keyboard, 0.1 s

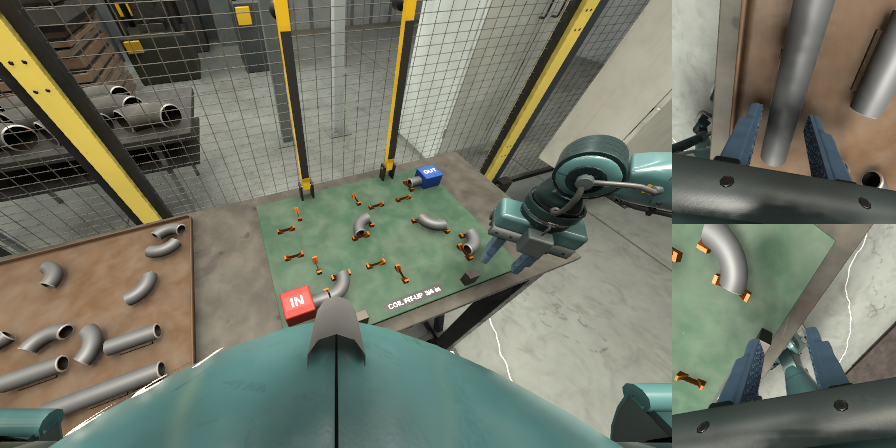R 306 392 250, -1 100 -1, 90 1 -43, 41. L -526 448 -8, 0 100 0, -36 0 93, 41. Base. Head 0 49. Camera 473, 0 75 66, 100 0 0

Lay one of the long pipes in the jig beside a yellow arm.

-
